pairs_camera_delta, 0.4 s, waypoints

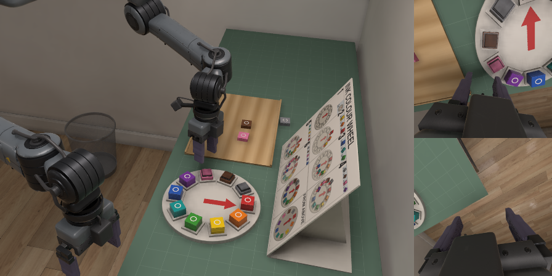R -211 225 823, -2 79 61, -53 51 -68, 94. L -4 40 1213, -2 79 61, -61 47 -64, 46. Base. Camera 1641, 2 -79 -61

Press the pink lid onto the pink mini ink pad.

R: position x=+0 y=+0 z=+0 rotation rx=-0.1 ry=+0.0 rz=+0.0 | L: position x=+97 y=-72 z=+101 rotation rx=+0.5 ry=-14.2 rz=-10.6 | base forward=+0 left=+0 turn_left=+0.0
